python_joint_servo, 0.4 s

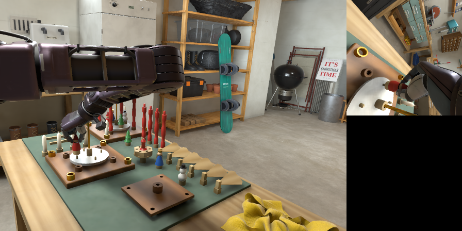R joints 94 48 -115 118 107 -29 -80, 418 -39 111, 44 24 -87, -54 84 -4, 5, tips 13 26 105, 13 50 106, 5 38 55, -8 35 49, -18 34 44. Torso joints 616. Base. Camera -209 -584 422, 91 32 -26, 34 -94 6
arm.servo_j([1.647, 0.840, -2.014, 2.063, 1.861, -0.499, -1.393])
arm.gripper.move(0.005)
arm.move_thumb(0.013, 0.026, 0.105)
arm.move_index(0.013, 0.050, 0.106)
arm.move_middle(0.005, 0.038, 0.055)
arm.move_ring(-0.008, 0.035, 0.049)
arm.move_little(-0.018, 0.034, 0.044)
torso.move(0.616)
base.move(0.000, 0.000, 0.000)

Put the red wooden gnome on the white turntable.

arm.servo_j([1.638, 0.836, -2.011, 2.055, 1.865, -0.504, -1.409])
arm.gripper.move(0.000)
arm.move_thumb(0.013, 0.035, 0.103)
arm.move_index(0.014, 0.042, 0.103)
arm.move_middle(0.005, 0.038, 0.054)
arm.move_ring(-0.008, 0.034, 0.049)
arm.move_little(-0.018, 0.034, 0.045)
